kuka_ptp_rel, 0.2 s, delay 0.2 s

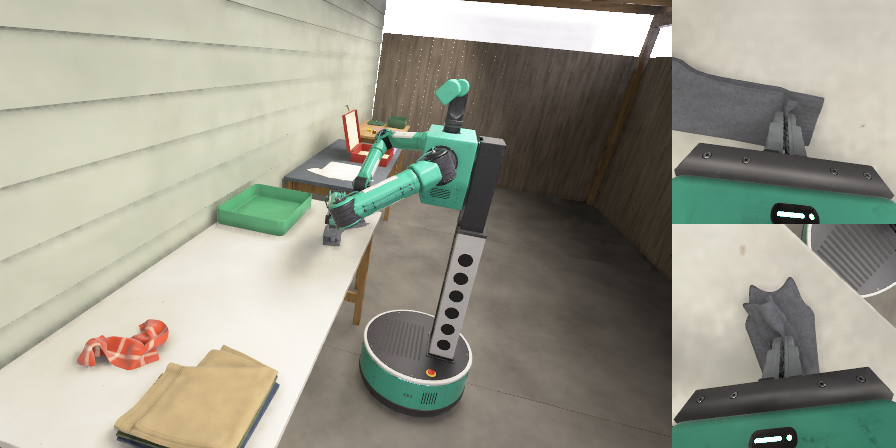R joints 80 37 -120 114 -114 61 -143, 443 -158 19, -1 0 -100, -73 68 1, 3. L joints 60 33 -90 103 62 -80 87, 496 108 20, -1 -1 -100, -25 97 0, 4. Torso joints 718. Base. Camera 76 1769 845, 22 -89 -40, -95 -28 10

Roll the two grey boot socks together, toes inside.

R: PTP_REL {A1 -0.03, A2 0.06, A3 -0.01, A4 0.10, A5 -0.33, A6 -0.08, A7 0.21}
R: GRIP(0.0)
L: GRIP(4.9)
